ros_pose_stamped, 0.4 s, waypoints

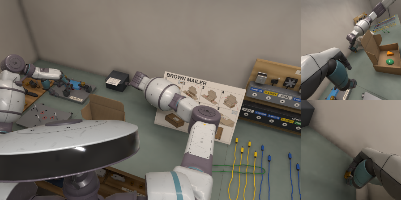R 935 -245 23, -8 -24 -97, 82 -57 7, 18, tips 20 34 154, 30 73 155, 6 73 155. L 799 253 209, 8 -23 -97, -33 91 -25, 24, tips 21 -27 153, 22 -89 154, 8 -54 93. Base. Camera -145 -117 1009, 73 -6 -68, -6 -100 3
right_pose: {position: {x: 0.9351, y: -0.2453, z: 0.0231}, orientation: {x: 0.880, y: 0.457, z: -0.093, w: 0.089}}
right_gripper: {position: 0.0181}
right_thumb: {thumb_x: 0.0196, thumb_y: 0.0343, thumb_z: 0.1539}
right_index: {index_x: 0.0296, index_y: 0.0729, index_z: 0.1548}
right_middle: {middle_x: 0.0061, middle_y: 0.0727, middle_z: 0.1549}
left_pose: {position: {x: 0.7992, y: 0.2535, z: 0.2093}, orientation: {x: -0.170, y: 0.978, z: -0.122, w: 0.018}}
left_gripper: {position: 0.0236}
left_thumb: {thumb_x: 0.0214, thumb_y: -0.0275, thumb_z: 0.1534}
left_index: {index_x: 0.0224, index_y: -0.0887, index_z: 0.1543}
left_middle: {middle_x: 0.0085, middle_y: -0.0542, middle_z: 0.0929}
base: {forward: 0.0000, left: 0.0000, turn_left: 0.000}

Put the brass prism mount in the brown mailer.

right_pose: {position: {x: 0.9356, y: -0.2471, z: 0.0191}, orientation: {x: 0.880, y: 0.456, z: -0.092, w: 0.092}}
right_gripper: {position: 0.0000}
right_thumb: {thumb_x: 0.0217, thumb_y: 0.0451, thumb_z: 0.1531}
right_index: {index_x: 0.0296, index_y: 0.0685, index_z: 0.1540}
right_middle: {middle_x: 0.0060, middle_y: 0.0699, middle_z: 0.1542}
left_pose: {position: {x: 0.8002, y: 0.2532, z: 0.2087}, orientation: {x: -0.170, y: 0.978, z: -0.122, w: 0.017}}
left_thumb: {thumb_x: 0.0216, thumb_y: -0.0274, thumb_z: 0.1534}
left_index: {index_x: 0.0223, index_y: -0.0888, index_z: 0.1543}
left_middle: {middle_x: 0.0087, middle_y: -0.0543, middle_z: 0.0934}
base: {forward: 0.0000, left: 0.0001, turn_left: 0.000}
